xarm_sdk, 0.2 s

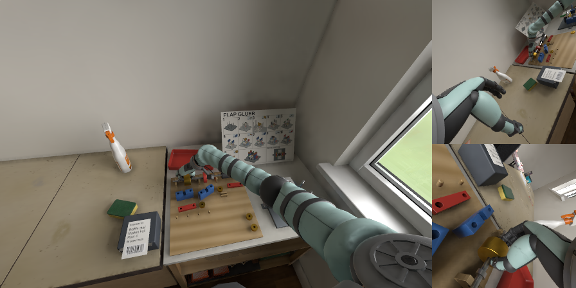R 604 -100 770, 25 -5 -97, 18 98 0, 27, tips 13 18 104, 18 57 105, 3 58 105. L 358 380 1119, 0 0 -100, -87 50 0, 64, tips 13 -1 104, 17 -78 106, 3 -77 105. Base. Head -22 36. Camera 128 -31 1399, 69 -30 -66, -37 -93 4
right.set_servo_cartesian([604.1, -100.4, 770.2, -179.7, 15.0, 169.6])
right.set_gripper_position(286)
right.move_thumb(13.0, 17.7, 104.3)
right.move_index(17.6, 57.2, 105.3)
right.move_middle(3.3, 57.6, 105.2)
left.set_servo_cartesian([358.2, 380.5, 1118.9, -180.0, 0.1, -119.8])
left.set_gripper_position(674)
left.move_thumb(12.8, -1.3, 104.5)
left.move_index(17.4, -78.1, 105.6)
left.move_middle(3.0, -77.4, 104.9)
base.move(0.0, 0.0, 0.0)
head.move(-22.0, 35.9)

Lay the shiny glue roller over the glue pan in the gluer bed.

right.set_servo_cartesian([604.2, -100.7, 770.3, -179.7, 15.0, 169.6])
right.set_gripper_position(104)
right.move_thumb(15.0, 41.3, 97.3)
right.move_index(17.6, 44.1, 100.9)
right.move_middle(3.3, 51.5, 102.8)
left.set_servo_cartesian([358.1, 380.2, 1119.0, -180.0, 0.2, -119.8])
left.move_thumb(12.9, -1.2, 104.5)
left.move_middle(3.0, -77.4, 104.8)
head.move(-21.8, 36.0)
